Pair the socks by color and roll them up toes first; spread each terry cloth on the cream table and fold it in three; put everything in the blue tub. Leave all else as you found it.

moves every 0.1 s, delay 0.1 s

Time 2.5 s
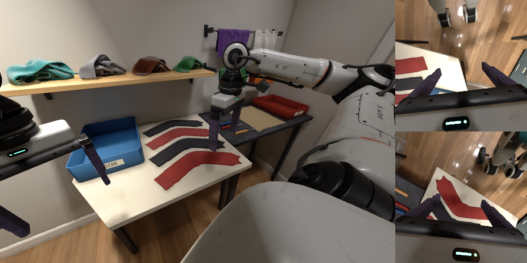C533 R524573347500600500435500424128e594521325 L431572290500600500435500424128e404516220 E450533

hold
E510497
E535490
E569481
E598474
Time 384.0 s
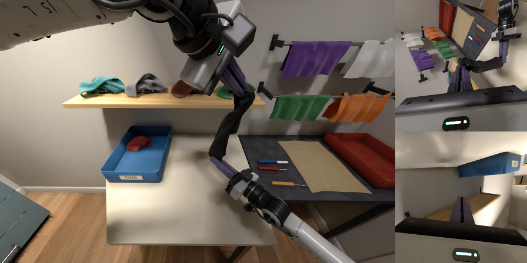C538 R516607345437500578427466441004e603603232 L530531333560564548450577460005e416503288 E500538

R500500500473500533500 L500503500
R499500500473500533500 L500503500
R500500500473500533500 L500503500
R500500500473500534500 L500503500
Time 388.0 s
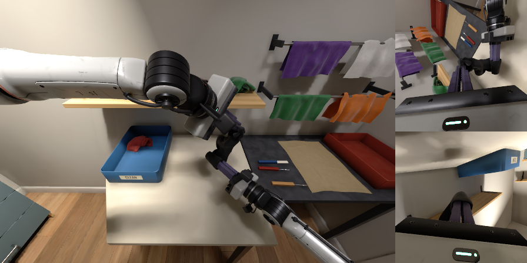C538 R516607344437500578426467441004e603603232 L530558332560564548450577460005e415513292 E500538

hold
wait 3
R500500500495500507500 L499500501
R500500500488500515500 L497502503
R500500501481500523500 L495505506
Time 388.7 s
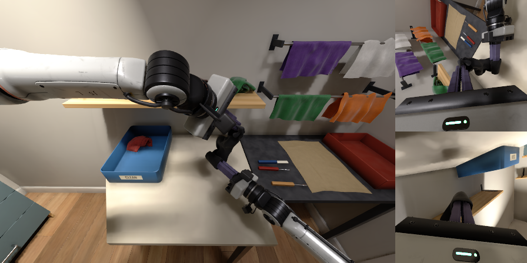C538 R516607344437500578429459443004e603603232 L529558333560564548450577460005e414513293 E500538

R499500501477500529500 L494506507
R499501500475500531500 L494507508
R500501499474500532500 L494507508
R500500500474500532500 L494507508
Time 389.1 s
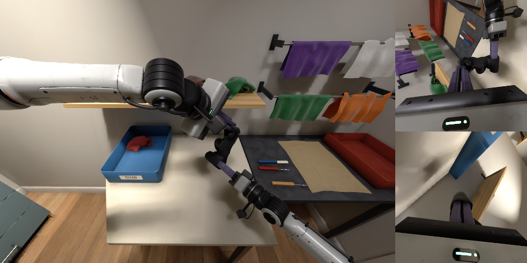C538 R516607345437500578457416466004e603603232 L527561336560564548450577460005e412515293 E500538

R500500500475500532500 L494507507
R500500500475500532500 L494507507
R500500500474500532500 L494506508
R500500500474500532500 L494506508
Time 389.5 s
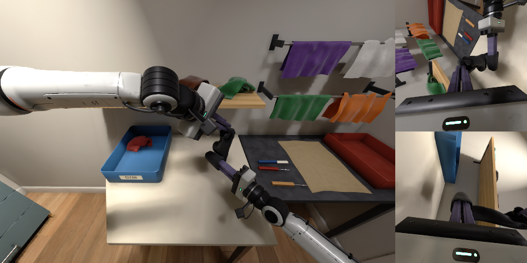C538 R516607344437500578504400503004e603603232 L524564340560564548450577460005e410518293 E500538

R500500500475500531500 L494507508
R500501500475500531500 L494507508
R500501500474500532500 L494507508
R500500500474500532500 L494507507
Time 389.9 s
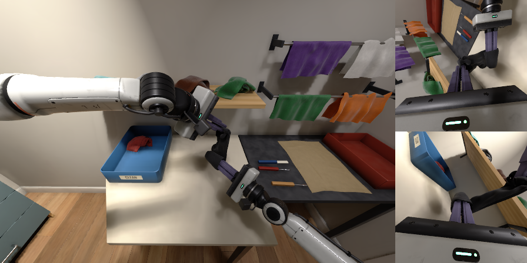C538 R516607345437500578549422539004e603603232 L522567343560564548450577460005e409521292 E500538

R500500500474500532500e500499500 L495506506
R500500500474500532500e500499500 L497506504
R500500500475500532500e500498501 L499506502
R500500500475500532500e510492508 L499506501
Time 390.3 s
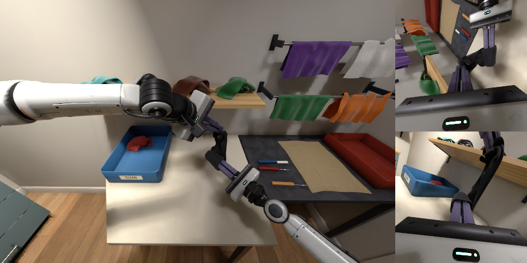C538 R516607345437500578575474561004e603603232 L520571345560564548450577460005e407523293 E500538

R500500499474500532500e516485514 L499506501
R500501500474500531500e509491508 L499506501
R500502500474500531500e488511489 L500506501
R500501499474500532500 L500506501
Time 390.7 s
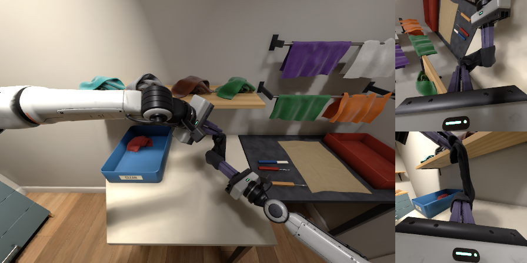C538 R516607345437500578573535559004e607599236 L520574346560564548450576460005e407525293 E500538

R500501499474501532500 L499505501
R500501500474501532500 L499505502
R500502500474500532500 L499506502
R501502500474500532500 L500506501
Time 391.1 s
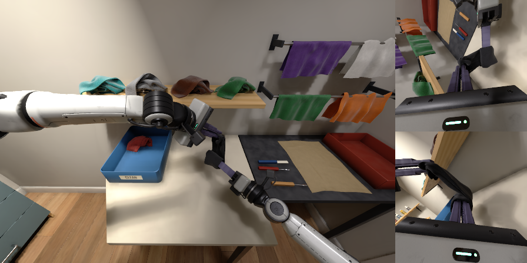C538 R516607345437500578543584535004e604602233 L519577346560565548450576460005e407526293 E500538

R501502499474500532500 L499505501
R500502499474500531500 L499505501e500500500
R500502499474500530500 L499505501
R501502500479500525500 L500504501
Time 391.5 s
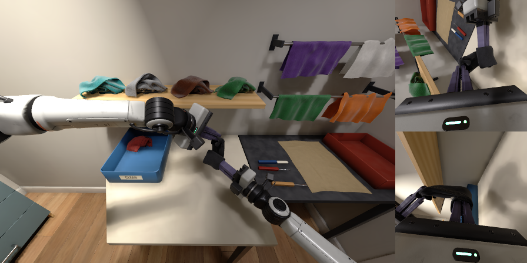C538 R516607345437500578497600498004e603603232 L519581347560564548450576460005e407528294 E500538

R501503500485500518500 L500503501
R501503500492501510500
R501503500497501503500 L499499500
hold
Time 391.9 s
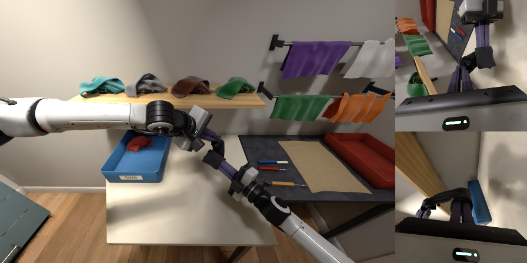C538 R516607345437499578474594480004e603603232 L519582347560564548450576460005e408529294 E500538

hold
hold
R501503499501500497500 L499498499
R501503499503500495500 L497499498
R500504500505500493500 L495501496501500499500
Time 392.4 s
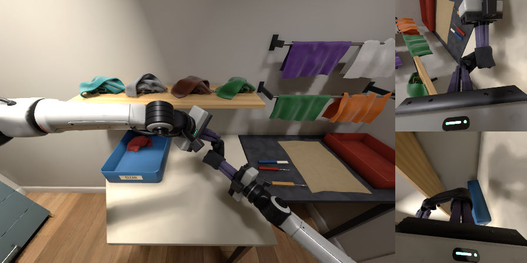C538 R516607345437500578476595481004e603603232 L519582347560564548450576460005e407529294 E500538

R500504500507501491500 L494503494
R501503500508501490500 L493504493501499499500
R501502500508500490500 L492504492501499499500
R501502500508500490500 L492505492501500498500
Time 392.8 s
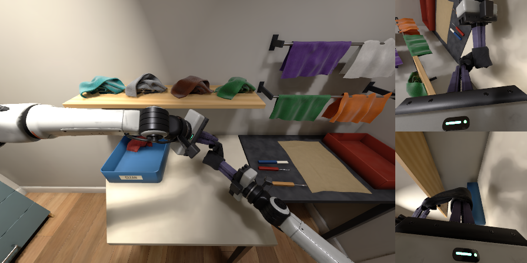C538 R516608345437500578488599491004e603603232 L516584344560563549451578460005e404530292 E500538

R501501500508500490500 L491507492501500498500
R500500500508500490500 L490507491502500498500
R500500500508500490500 L490508490502500498500
R500500500508500490500 L490509489502500498500
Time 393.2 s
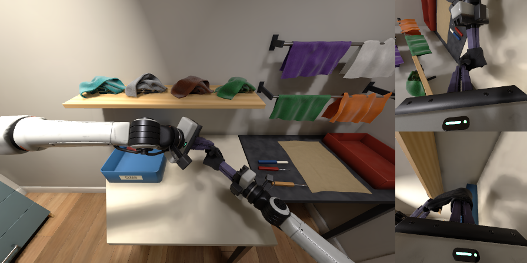C538 R516608344437500578503600502004e603603232 L512587340562560551454580462005e399535290 E500538

R500500500508500491500 L490511490502501497500
R500499500507500491500 L491512491502501497500
R500500500507500492500 L491513491503500496500
R501500500507500492500 L492515492504500496500
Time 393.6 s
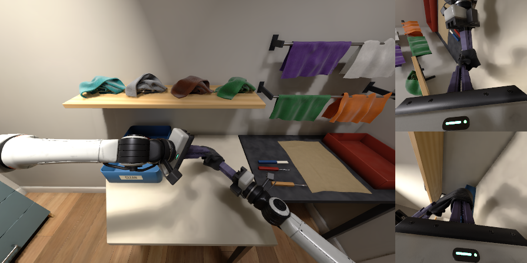C538 R516608344437500578517598513004e603603232 L508591336565555552457583465005e393541286 E500538

R500500500507500492500 L493517493504500495500
R500499501507500492500 L495517495504500495500
R500499501506500492500 L497518496504500495500e493536483
R500500500506500492500 L500517497504500495500e496546479
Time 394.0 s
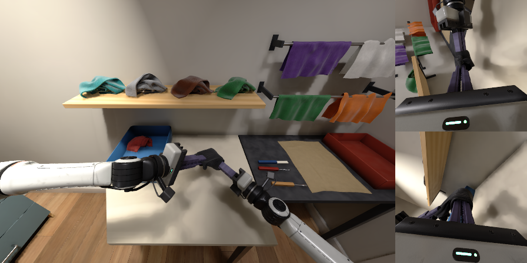C538 R516608345437500578529593523004e602604231 L505599333568548555463588470005e387553280 E500538

R500500500506500493500 L500516499505500495500e499555471
R500500500505500494500 L500514500504500495500e502552469
R500500500504500495500 L500511500503500496500e504542472
R500500500503500497500 L500508500502500497500e504526481
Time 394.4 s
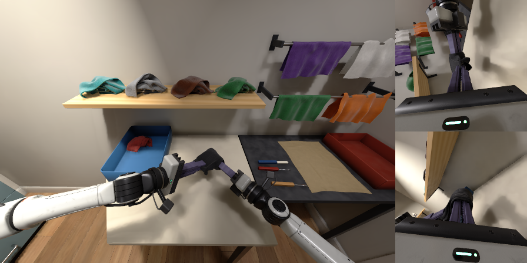C538 R516608345437500578538587531004e603603232 L506606333572539558469592475005e387574269 E500538

hold
L500501500
R501499500
hold
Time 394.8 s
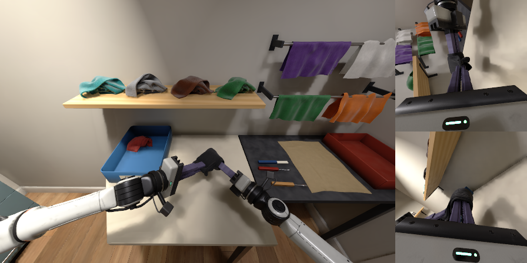C538 R516608344437500578540586532004e602604231 L505607333572537558471593476005e388581264 E500538

hold
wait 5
L500501500501500500517
L500502500e502506497
L500503500e503507496
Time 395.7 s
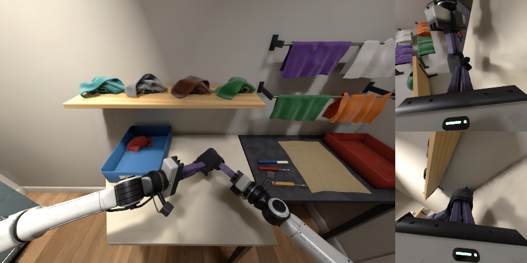C538 R516608344437500578540586532004e602604231 L505607333572537558471593477005e388581264 E500538

L500503500e503506496
L500502500500500501500e503505497
L501502500e503505498
hold
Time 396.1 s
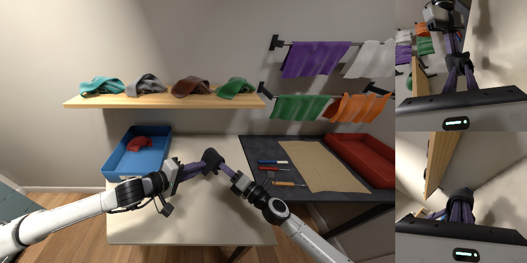C538 R516608345437500578540586532004e602604231 L506608333572538558471593477022e389584262 E500538

hold
hold
hold
hold
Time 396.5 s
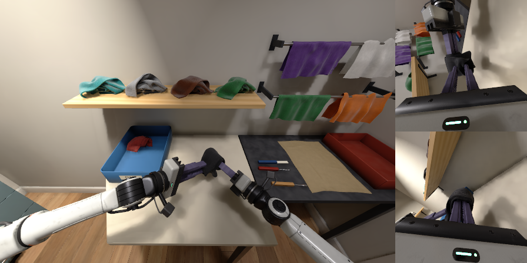C538 R516608344437500578540586532004e602604231 L506608333572538558470593477022e389584262 E500538

L496497498499500501500
L492495496497500502500e493493500
L490493495497500503500e493492499
L491493495497500503500e494492500
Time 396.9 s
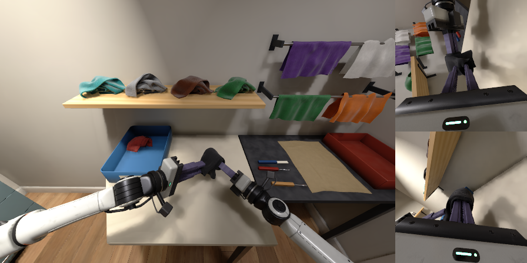C538 R516608344437500578540586532004e602604231 L504607333571540558469592475022e388583262 E500538

L495496497498500502500e496495500
hold
hold
L500500500
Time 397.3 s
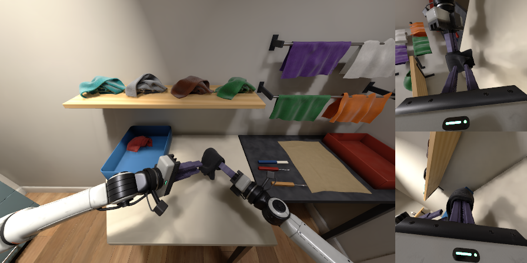C538 R516608344437500578540586532004e602604231 L502606331570544556466590472022e386581262 E500538

hold
L500499500500500500540
L500496501498500502540
L500492502496500505540
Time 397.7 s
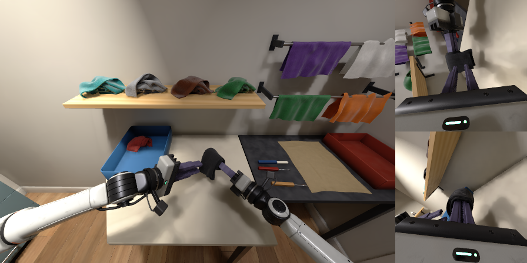C538 R516608344437500578540586532004e602604231 L502605331570544556466590472022e386581262 E500538

L502488504494500508540
L502485505491500511540
L502484505490500512540
L502485505491500512528
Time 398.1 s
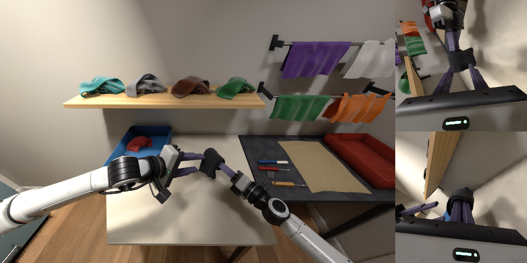C538 R516608344437500578540586532004e602604231 L502601333564557552456583464060e389574272 E500538

L502488506491500512500
L503491506490501512500
L503494507490500512500
L503495507491500512500
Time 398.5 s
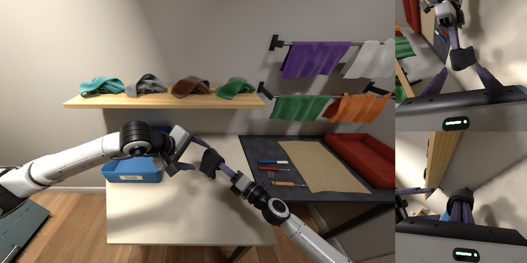C538 R516608344437500578540586532004e602604231 L503595335552574542442567453088e399564285 E500538

L504496508491500512500
L505497508491500511500
L506498508491500511500
L507497509491500512500
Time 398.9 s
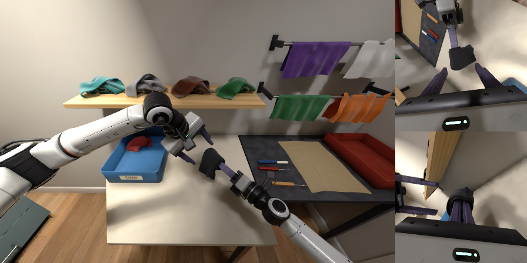C538 R516608344437500578540586532004e602604231 L505593339538588530432548445088e411555294 E500538

L508497510491500512500
L508498510491500512500
L508499510491499512500
L509499511491499511500
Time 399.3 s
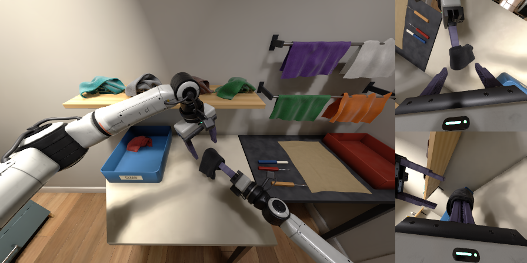C538 R516608344437500578540586532004e602604231 L508592343520597516424526440088e429547300 E500538

L508499509493500509500
L505499507495500507500
L502500504
hold
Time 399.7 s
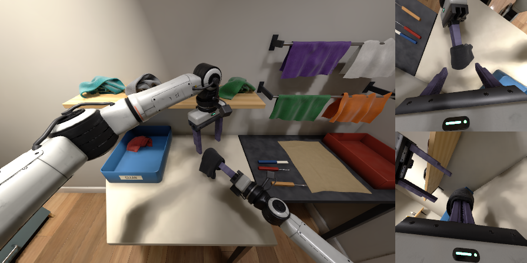C538 R516608344437500578540586532004e602604231 L511592346506600504422507438088e447540301 E500538

hold
hold
hold
hold
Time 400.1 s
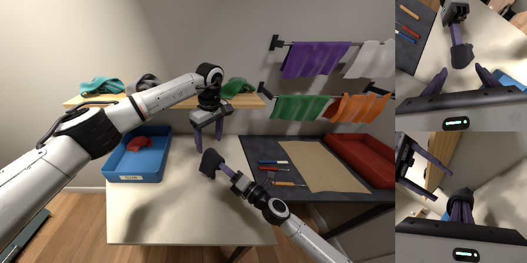C538 R516608344437500578540586532004e602604231 L512592347505600504422507438088e448540301 E500538

hold
hold
hold
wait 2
R500500500500500500510 L500505501499500501516
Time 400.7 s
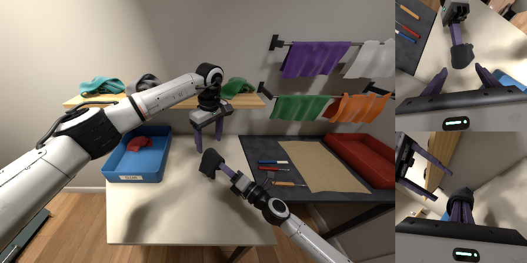C538 R516608344437500578540586532004e602604231 L512592347506600504422507438088e448540301 E500538

R500500500500500500505 L501511501499500502500
L502518502498500503500
L502522502498500503500
L502524502498500503500
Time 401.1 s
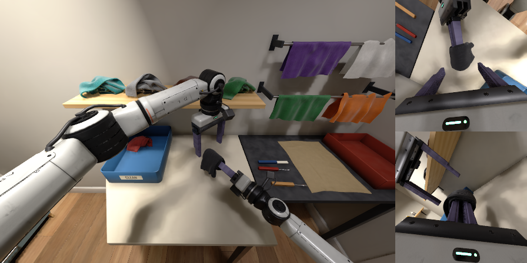C538 R516608344437500578540586532012e602604231 L512598347502600502422503437104e451541300 E500538

L501524501499500502500
L500525500
L500524501
L500519501
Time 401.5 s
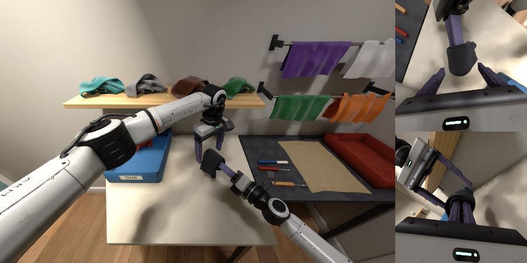C538 R516608344437500578540586532007e602604231 L513609348500600500422500437104e455545299 E500538

L501513500
L500507500
hold
hold
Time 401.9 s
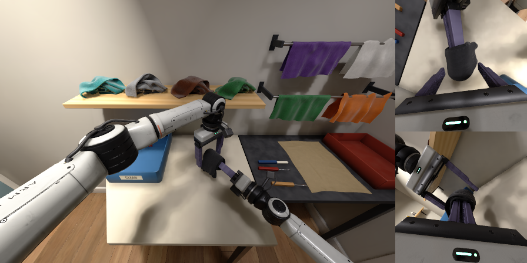C538 R516608344437500578540586532007e602604231 L513614348500600501422500437104e455548299 E500538

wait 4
L500500500500500500494
hold
L500500500500500500494
hold
L500500500500500500494
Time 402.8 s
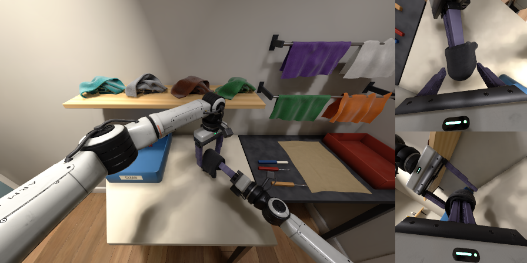C538 R516608344437500578540586532007e602604231 L513614348500600501422500437098e455548299 E500538

hold
L500500500500500500494
L500500500500500500494
hold
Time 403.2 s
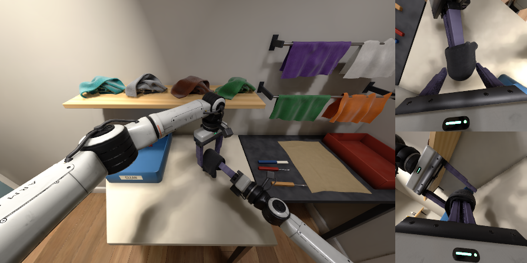C538 R516608344437500578540586532007e602604231 L513614348500600501422500437086e455548299 E500538

L500500500500500500494
hold
L500500500500500500494
hold
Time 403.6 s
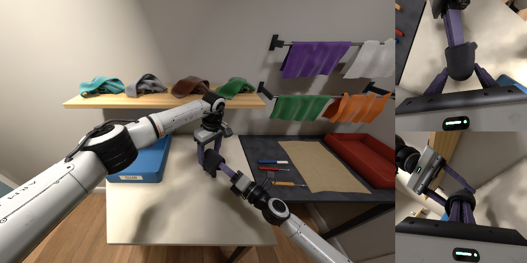C538 R516608344437500578540586532007e602604231 L513614348500600501422500437074e455548299 E500538

L500500500500500500494
hold
L500500500500500500494
hold
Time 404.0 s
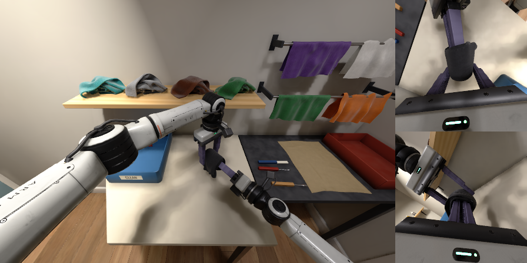C538 R516608344437500578540586532007e602604231 L513614348500600501422500437062e455548299 E500538

L500500500500500500494
hold
L500500500500500500494
hold
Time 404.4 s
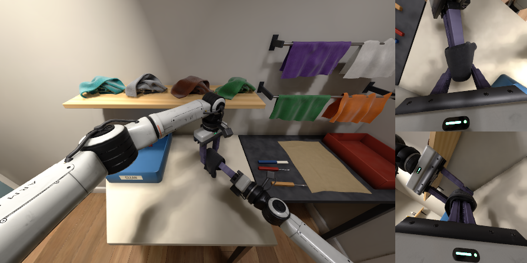C538 R516608344437500578540586532007e602604231 L513614348500600501422500437050e455548299 E500538

L500500499500500500494
hold
L500500499500500500494
hold
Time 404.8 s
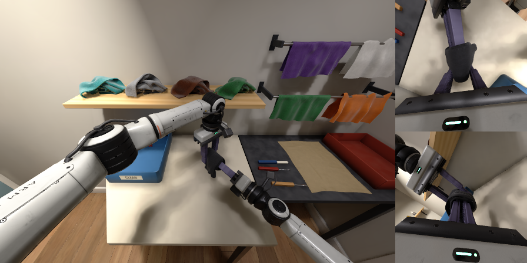C538 R516608344437500578539586532007e602604231 L513614348500600501422501437040e455549299 E500538

L501500499499500500494
hold
L502499499500501500494
hold
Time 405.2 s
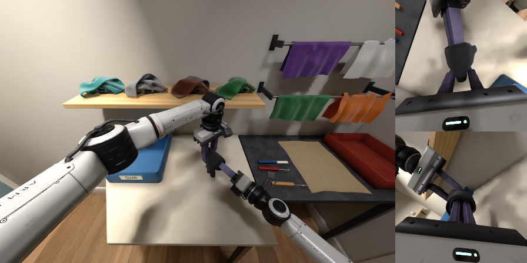C538 R516608344437500578540586532006e602604231 L512614348500600501422500437030e455548299 E500538

L502500499500500500494
hold
L502500498499500499494
hold
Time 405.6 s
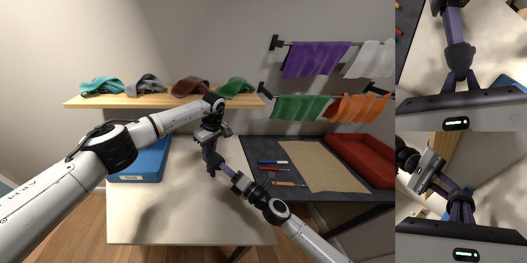C538 R516608344437500578540586532006e602604231 L512614348499600501422500437022e455548299 E500538

L502500498500500499494
hold
L503499498499501500494
hold
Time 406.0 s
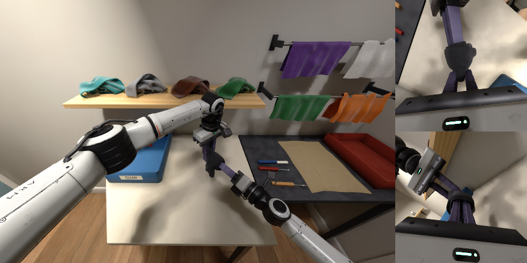C538 R516608344437500578540586532006e602604231 L512614348500600501422501437016e454549299 E500538

L503500498500500500494
L503500498
L503500498499500499495
hold
